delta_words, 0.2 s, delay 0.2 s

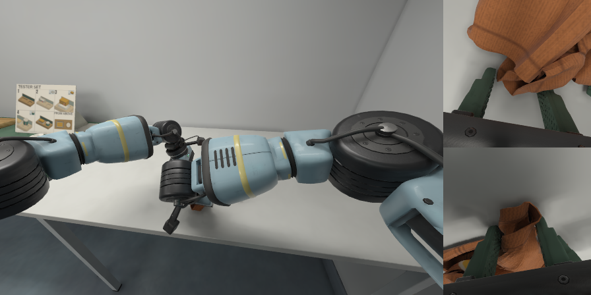R -66 393 321, 9 87 49, -98 -1 20, 41. L -101 395 420, 34 94 0, -1 0 -100, 50. Base. Head 0 31. Camera 1209, 0 52 85, 100 0 0

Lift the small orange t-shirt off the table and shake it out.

R down 1 tipaway 0 close 10 L down 1 away 1 tipaway 0 close 13
